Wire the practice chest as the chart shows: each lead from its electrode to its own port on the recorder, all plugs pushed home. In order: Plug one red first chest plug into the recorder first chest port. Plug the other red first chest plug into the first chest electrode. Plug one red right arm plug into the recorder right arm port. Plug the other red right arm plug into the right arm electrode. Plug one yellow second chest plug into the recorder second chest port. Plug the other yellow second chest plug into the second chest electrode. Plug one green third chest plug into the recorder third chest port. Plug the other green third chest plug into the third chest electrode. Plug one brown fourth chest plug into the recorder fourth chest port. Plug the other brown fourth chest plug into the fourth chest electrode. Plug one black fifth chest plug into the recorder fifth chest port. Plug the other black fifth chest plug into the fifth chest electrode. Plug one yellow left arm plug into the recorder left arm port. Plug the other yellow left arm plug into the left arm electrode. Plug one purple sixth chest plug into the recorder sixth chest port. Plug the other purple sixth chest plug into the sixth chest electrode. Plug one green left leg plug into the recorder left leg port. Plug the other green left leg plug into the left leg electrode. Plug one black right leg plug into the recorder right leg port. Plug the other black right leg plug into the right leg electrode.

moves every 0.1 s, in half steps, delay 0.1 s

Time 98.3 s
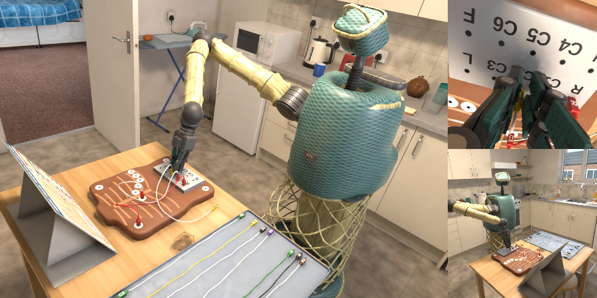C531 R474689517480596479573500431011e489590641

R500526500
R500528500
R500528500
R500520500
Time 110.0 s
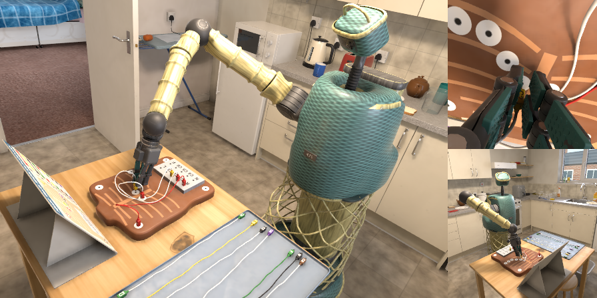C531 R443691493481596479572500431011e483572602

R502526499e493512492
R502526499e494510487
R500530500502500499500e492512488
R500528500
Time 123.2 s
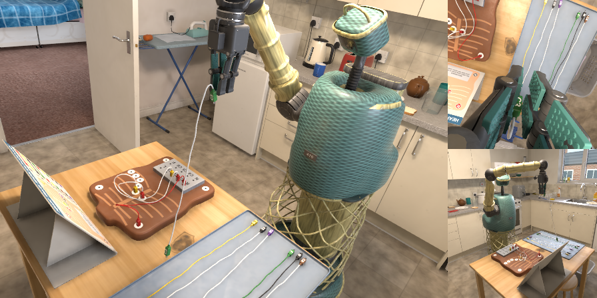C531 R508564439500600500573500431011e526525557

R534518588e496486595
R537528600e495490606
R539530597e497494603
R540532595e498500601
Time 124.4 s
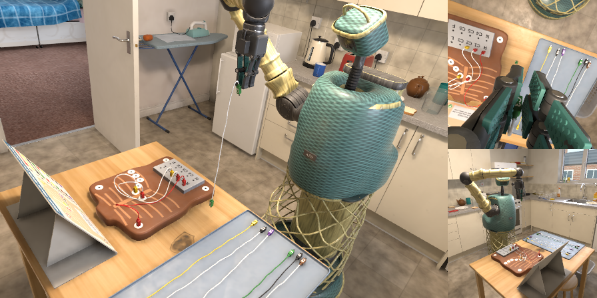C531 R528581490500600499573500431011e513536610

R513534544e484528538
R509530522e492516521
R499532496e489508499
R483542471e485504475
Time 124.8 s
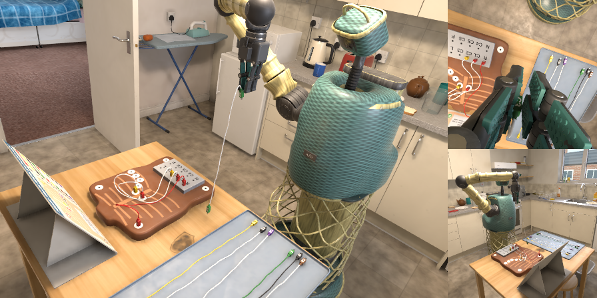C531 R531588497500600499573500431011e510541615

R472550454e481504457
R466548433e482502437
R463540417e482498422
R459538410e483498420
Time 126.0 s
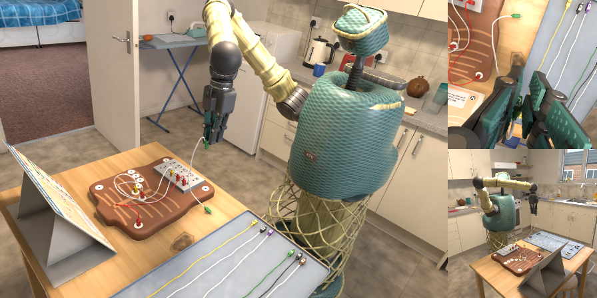C531 R501616448495600495572500431011e501544570

R470520455e494514464
R485508477497500503500
hold
hold
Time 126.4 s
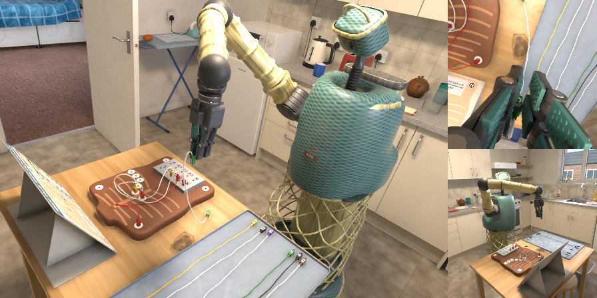C531 R497619441493599493573500431011e500546565

hold
R495506512
R489516526498500501500
R481528549497500503500
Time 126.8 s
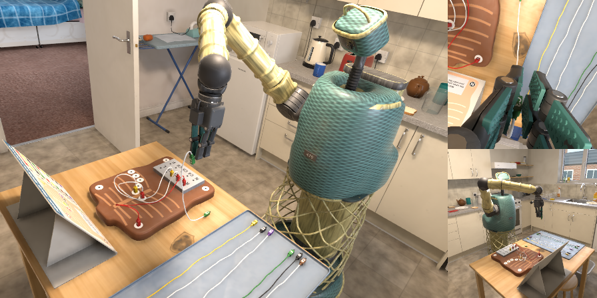C531 R496621444492599492572500431011e500546568

R475540565497500503500e480516566
R472548577497500503500e475524578
R470552582497500503500e478526583
R470552584497500503500e483528584
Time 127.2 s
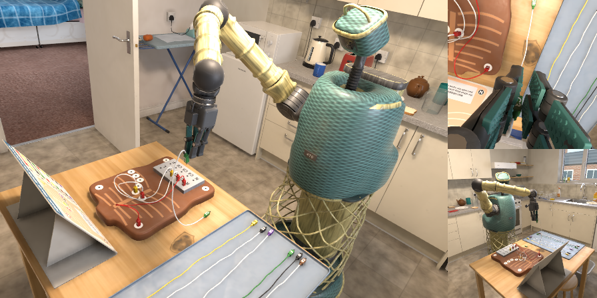C531 R490629457490599489572500431011e495550584

R470550584497500503500e485530584
R468552584497500503500e487532585
R468554584499500502500e487536585
R470552584499500504500e489542584
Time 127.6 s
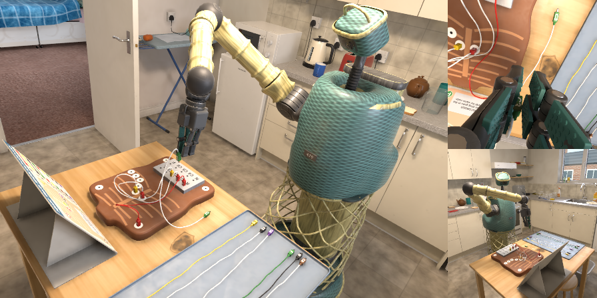C531 R483641476488598486573499431011e492558603

R470550584497500505500
R470552584497500505500
R468552584497500503500e498552588
R469552580497500503500e498560586
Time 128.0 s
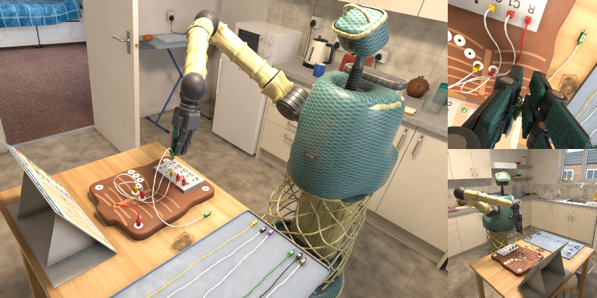C531 R475654497485597483573500431011e491568623

R470552575497502503500e503560580
R474554570497502505500e505560574
R477552565497500505500e507560569
R479548558e508558562
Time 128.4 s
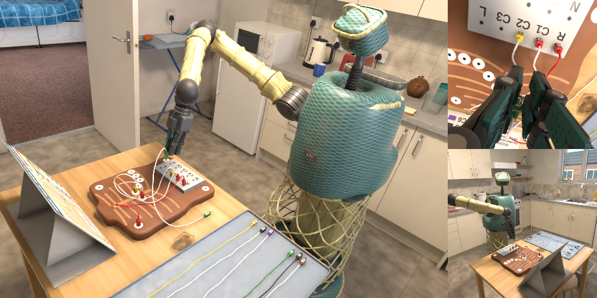C531 R470664510482597481572499431011e492582640

R482544553499500502500
R486534539499500502500
R492520523
R497510511501500502500
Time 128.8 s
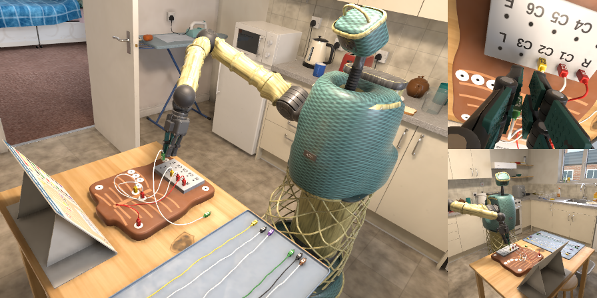C531 R466673521481596479573499431011e493591649

hold
hold
hold
hold
hold
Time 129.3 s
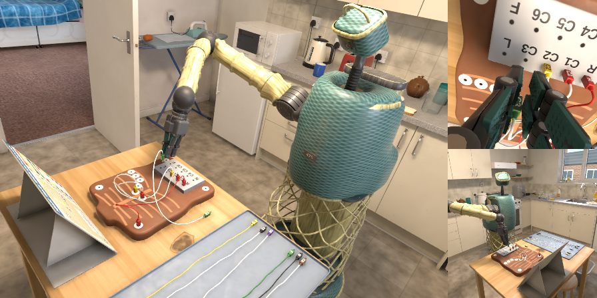C531 R465674522480596479573500431011e494592650

hold
R501498498
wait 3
R506510505
R509524508
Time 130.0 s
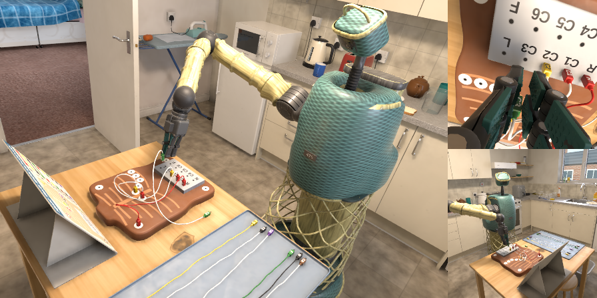C531 R466674521480596479573500431011e493592650

R514540513
R517550516
R515546514
R509538510
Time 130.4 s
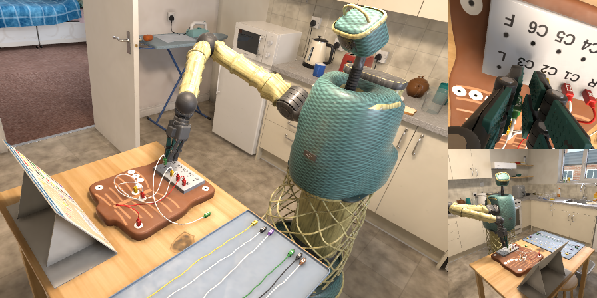C531 R469684525480596479573500431011e493596652

R505530503e495512497
R502524499e494510495
R500518500e495508497
R500512500
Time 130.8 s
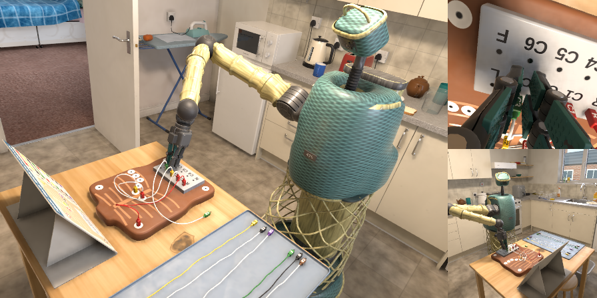C531 R469689525480596479573500431011e492598652

hold
R500508500
hold
hold
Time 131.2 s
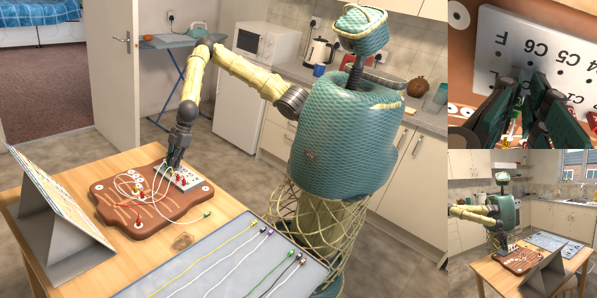C531 R469689525480596478573500431011e492599652

R500502500
R500498500501500498510
R500498500501500498507
hold
hold
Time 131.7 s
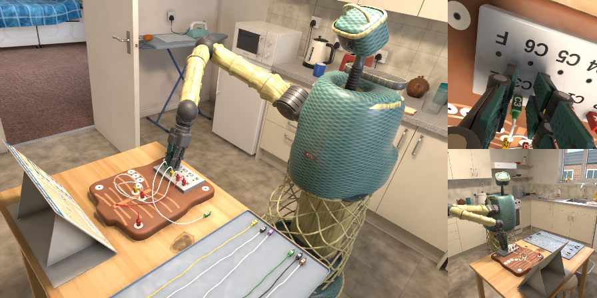C531 R469689525481596479573499431018e492599652

hold
R497498497505500496500
R496496495510500493500
R493496490515500487500
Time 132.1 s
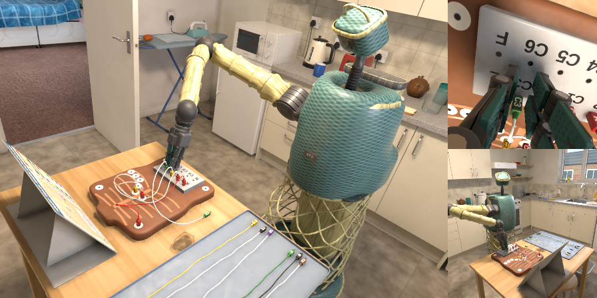C531 R469689525483597481573500431018e491595648

R490496488518502482500
R491496490516500483500
R496496493513500488500
R499496496507500494500
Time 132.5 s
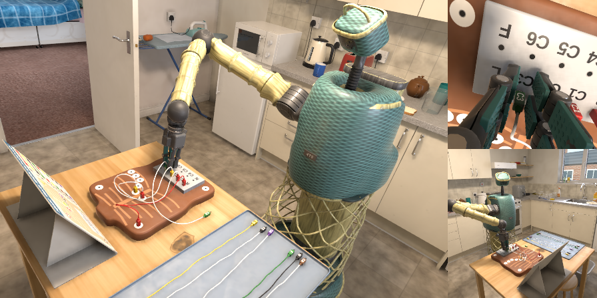C531 R467689523494600493572500431018e488588637

hold
hold
R502500499500500500482
hold
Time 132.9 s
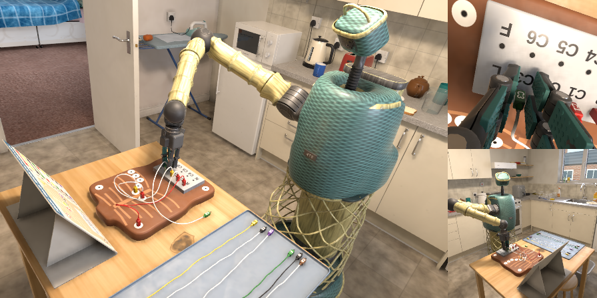C531 R467688523495600495572500431015e488587636

hold
hold
R500500500
R500506500
R502512499
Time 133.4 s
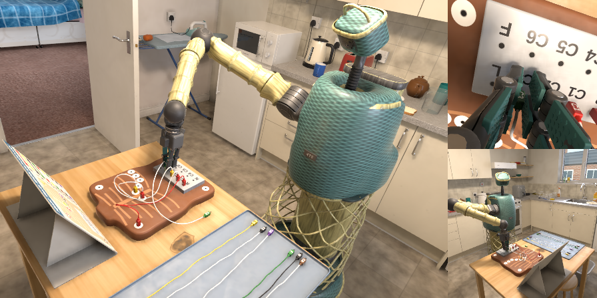C531 R467688523495600495572500431011e487587636

R502522499
R500532500
R500536500e491514492
R500534500
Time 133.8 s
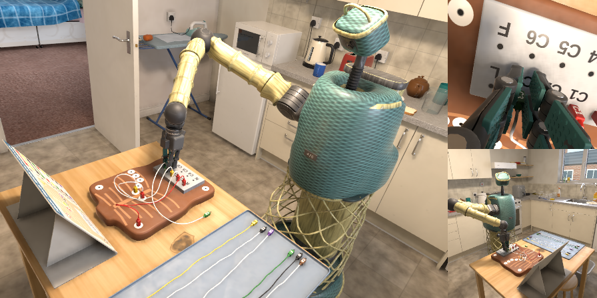C531 R467690523494600494572500431011e487588636

R501526502
R501516502
R501508502
R500502500
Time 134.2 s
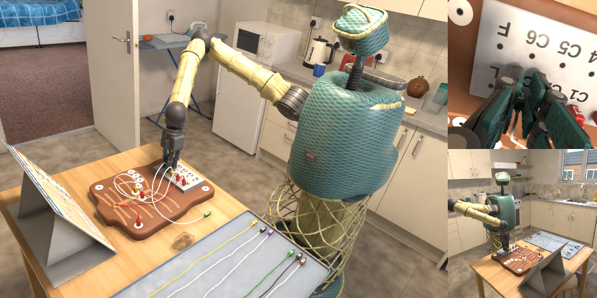C531 R467690523494600494572500431011e487588637

R500500500
hold
hold
R500500500500500500510
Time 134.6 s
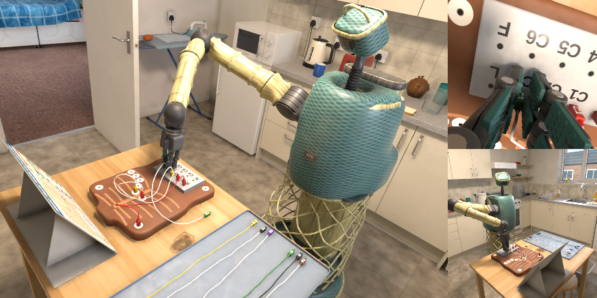C531 R467690522495600494572500431012e487588636

R500500500502500499508
hold
R502500499500500500500
R502494501
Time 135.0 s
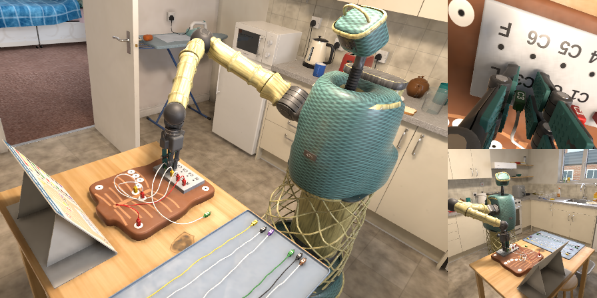C531 R467690523495600495572500431019e487587636

R502482501
R504464499503500497500e505492503
R509442495508500493500e504480493
R511430488515500487500
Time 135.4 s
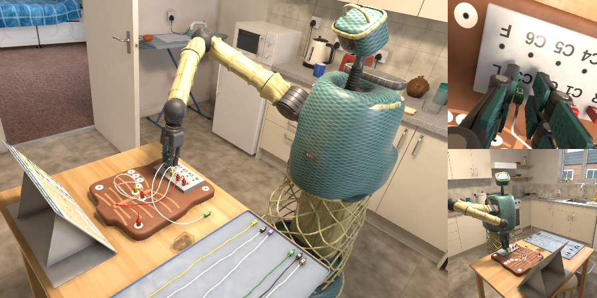C531 R468681523499600499572500431019e488585636

R515426479522500481500
R522438467526500476500
R528458454528500473500e482454395
R534484446530500473504e476468380
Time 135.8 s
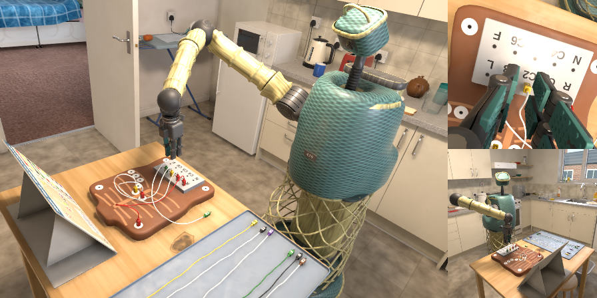C531 R472670516514598515572500431019e486574619

R540506438530500473500e474480368
R547516432527500471505e477492363
R546520430527500471500e479506364
R545520433528500473500e482516368
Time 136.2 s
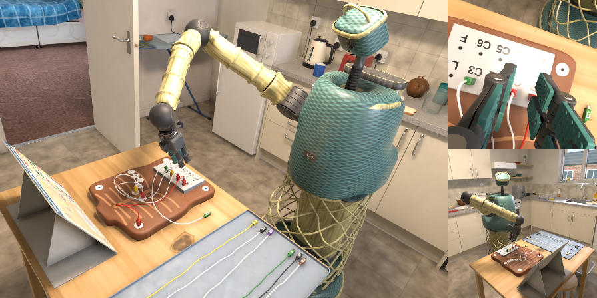C531 R483673501535586537572500431025e482572590

R545522433528500473500e485526371
R545524433528500473504e488536374
R545524433528500473500e493542377
R545524433528500473500e499548382
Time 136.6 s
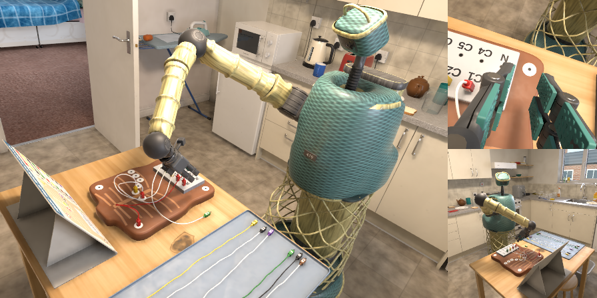C531 R492678486551568554573500431029e479579562

R545524433528500473500e502556385
R544526435526500474504e506562390
R541530440526500474500e508570398
R537538454526502476500e508572414
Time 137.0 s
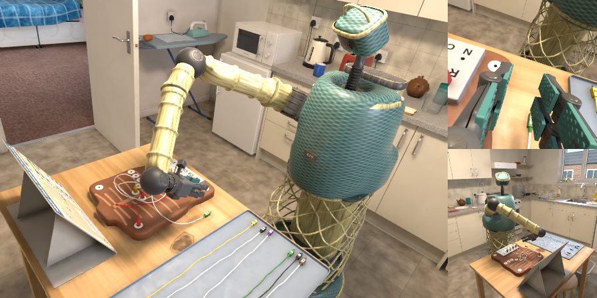C531 R501684472562544565573500431033e481592538

R527548471525502478500e505576432
R517546487520500482500
R510538497513500488500
R505522503507500494500
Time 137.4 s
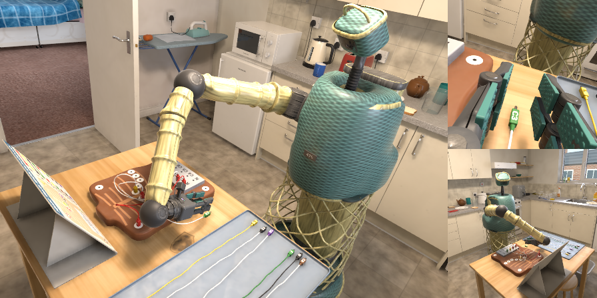C531 R505693470566528570572500431033e482606527

R503508503
hold
R500500500
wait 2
R502508499500500500495
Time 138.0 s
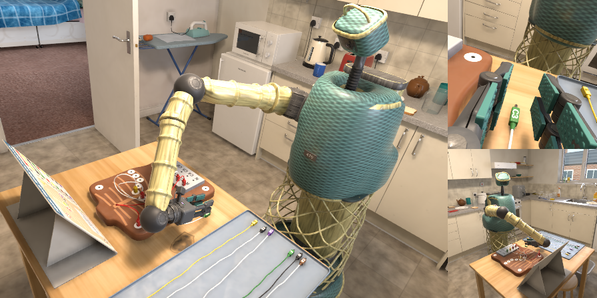C531 R505693470566528570572500431033e482607526

R504520499500500500487
R506532498
R506536498
R506532498e498526494
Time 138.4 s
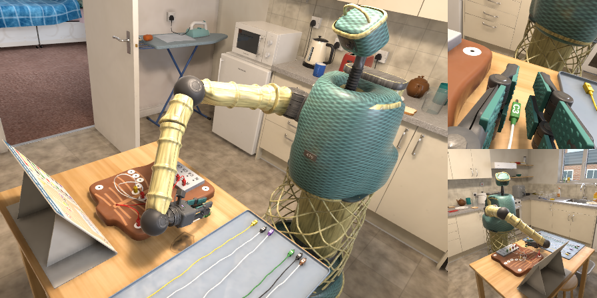C531 R506699470566528570572500431020e482611524

R504526501
R502518501
R502512501
R502508499
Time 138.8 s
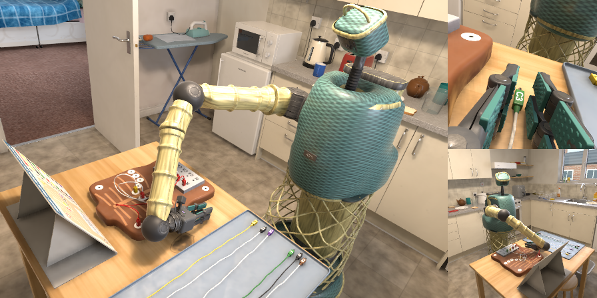C531 R506704470566528570572500431020e482614524

hold
hold
R500504500500500500490
R500504500500500500490
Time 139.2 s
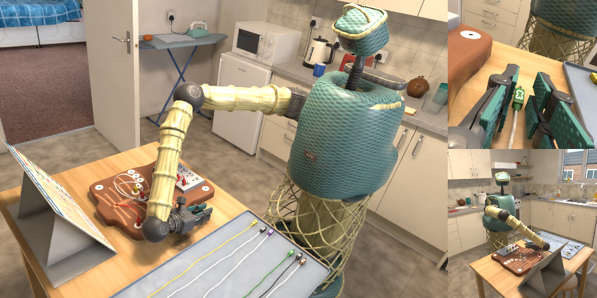C531 R506704470566527570572500431020e482614524

R500504500500500500485
hold
hold
hold
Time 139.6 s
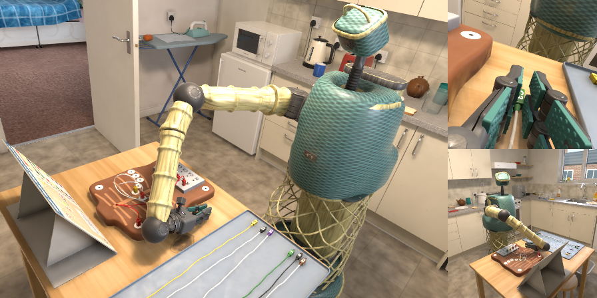C531 R506704470566527570573500431011e482615524

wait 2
R502492501497500503500
R501478502495500506500
R497452503490500509500
R493430504486500515500e496426543
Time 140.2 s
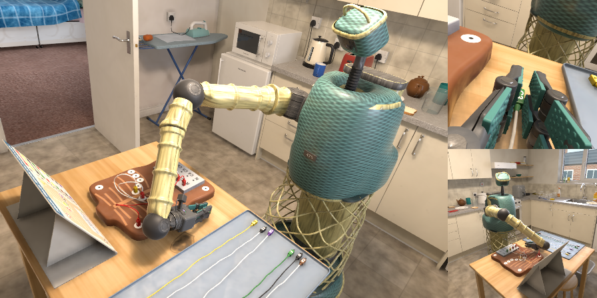C531 R506697470565534568573500431011e482608526

R486410508479500521500e496406559
R479400512476500524500e502396570
R475396515474500524500e506394579
R474398518472500525500e510398585
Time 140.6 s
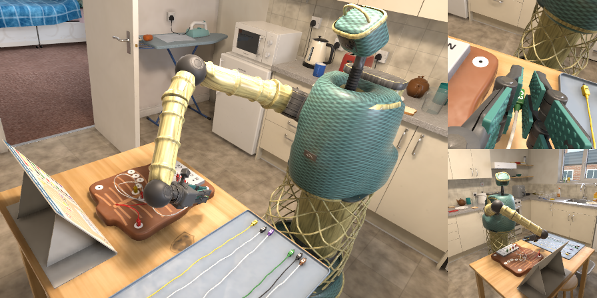C531 R501676473557557560573500431011e482587541

R470404519472500527500e514406585
R464416519472500527500e514422585
R448438523472500527500e511442586
R433462528472500527500e505460588
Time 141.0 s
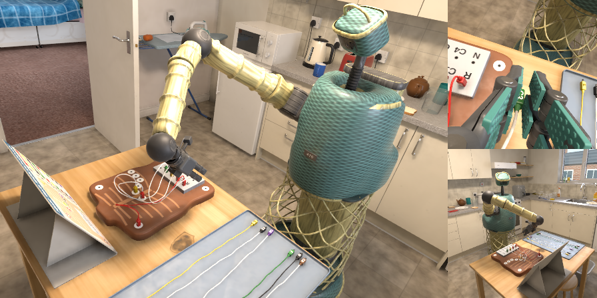C531 R494661477545576547573500431011e484570560

R422482533472500527500e502476587
R416492535472500527500e500484587
R414496535472500527500e501490589
R416496535473500529500e501496589
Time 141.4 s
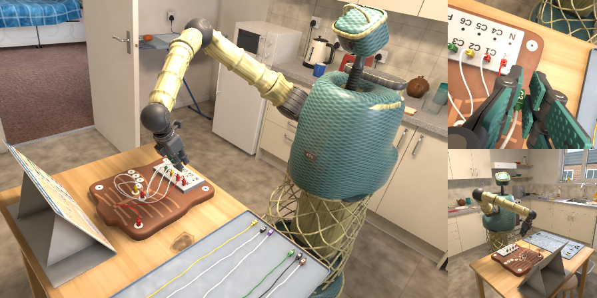C531 R476658485529591529572499431011e484566579

R414500535473500529500
R414500535470500527500
R420508534470500527500
R426518532473500529500e500522585
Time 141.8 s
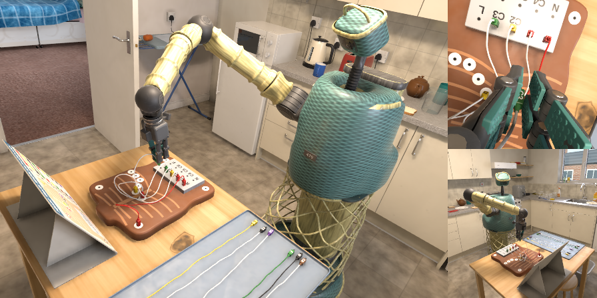C531 R455659493507600506573499431011e485567598

R437538529475500528500
R447558526474500526500
R457570523474500524500
R466570520476500524500e496544559
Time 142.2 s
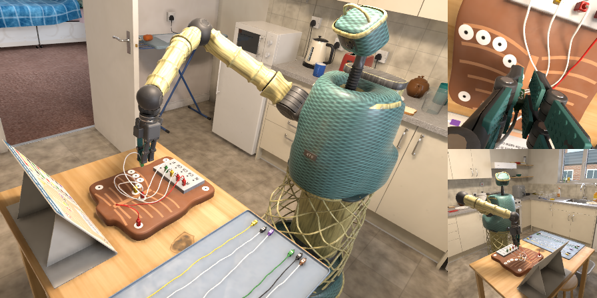C531 R445669498490599489573500431011e484574613

R477556515482500518500e496538545
R486538508489500512500
R495518504
R500506500
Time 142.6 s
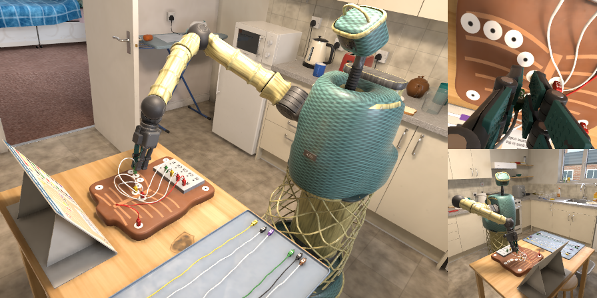C531 R441678500481596480573500431011e484580620

hold
hold
R502500499498500501500
hold
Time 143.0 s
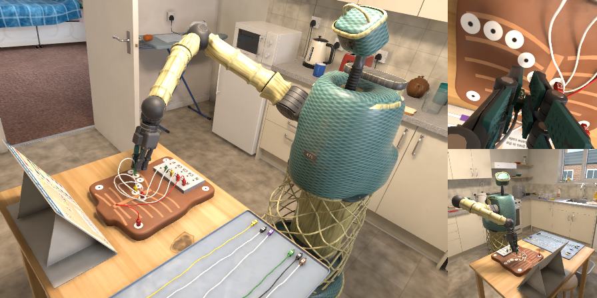C531 R441678500481596480573500431011e484580620

R502506501
R505518503
R508532506500502500500
R511544509
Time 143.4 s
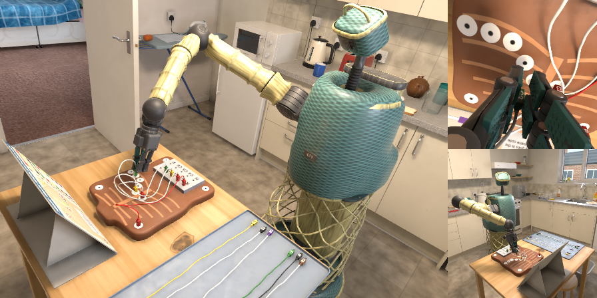C531 R442683501481596480572500431011e483581620

R510546507e492518500
R507540504
R505534503
R502526501
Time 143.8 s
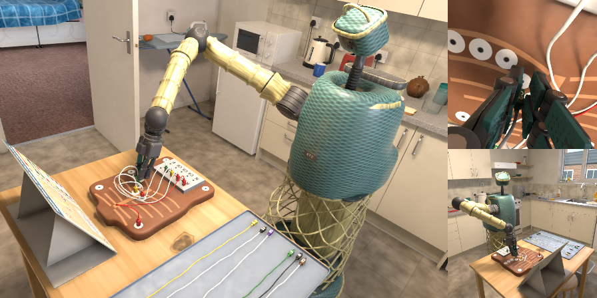C531 R443691502481596479572500431011e482584619

R502524501
R502526499
R500530500
R500534500
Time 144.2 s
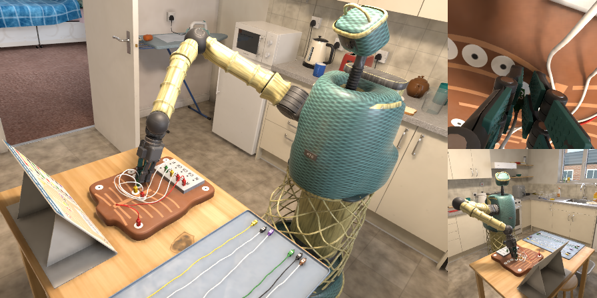C531 R443695502479595478572500431011e481585618

hold
R500520500e494512493
R500512500
R500504500
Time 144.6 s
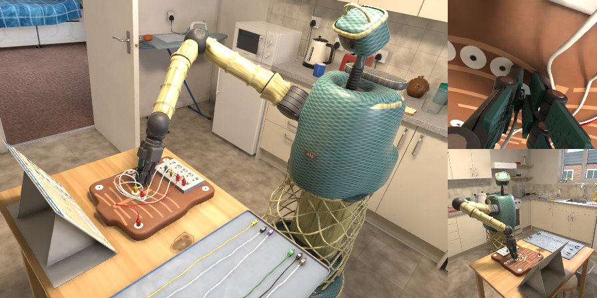C531 R443695502479595478572500431011e481586619

R500502500
R500502500
hold
hold
R500502500502500499510
